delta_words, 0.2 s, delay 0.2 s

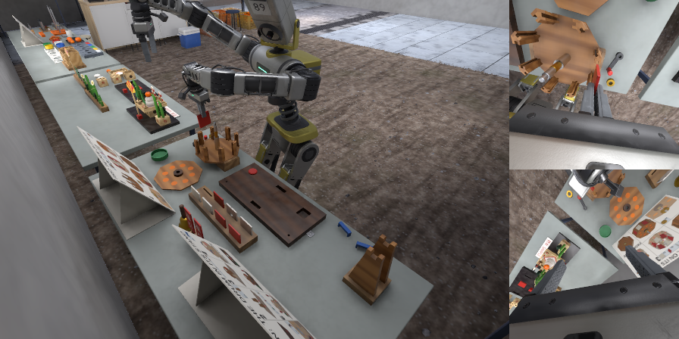R -421 328 1149, 0 100 0, 9 0 -100, 110. L -248 600 1148, 8 99 6, -65 0 76, 4. Base. Camera 800, -1 63 78, 100 1 0

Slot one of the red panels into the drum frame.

R right 0 L down 8 away 1 tipaway 0 close 4 B500500500
